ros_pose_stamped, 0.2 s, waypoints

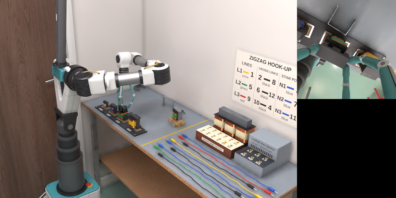R 347 -106 906, -11 -22 -97, 4 -98 22, 47, tips 0 -70 200, 9 4 200, -9 4 200. Base. Camera -622 -1761 1837, 51 75 -42, 82 -57 0
pose: {position: {x: 0.3466, y: -0.1064, z: 0.9059}, orientation: {x: 0.992, y: 0.015, z: -0.057, w: 0.110}}
gripper: {position: 0.0468}
thumb: {thumb_x: 0.0000, thumb_y: -0.0697, thumb_z: 0.1996}
index: {index_x: 0.0090, index_y: 0.0040, index_z: 0.1996}
middle: {middle_x: -0.0090, middle_y: 0.0042, middle_z: 0.1996}
base: {forward: 0.0000, left: 0.0000, turn_left: 0.000}

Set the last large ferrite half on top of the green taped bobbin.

pose: {position: {x: 0.3466, y: -0.1079, z: 0.9060}, orientation: {x: 0.993, y: 0.019, z: -0.053, w: 0.105}}
gripper: {position: 0.0322}
thumb: {thumb_x: 0.0000, thumb_y: -0.0622, thumb_z: 0.2003}
index: {index_x: 0.0052, index_y: -0.0016, index_z: 0.1977}
middle: {middle_x: -0.0052, middle_y: -0.0014, middle_z: 0.1977}
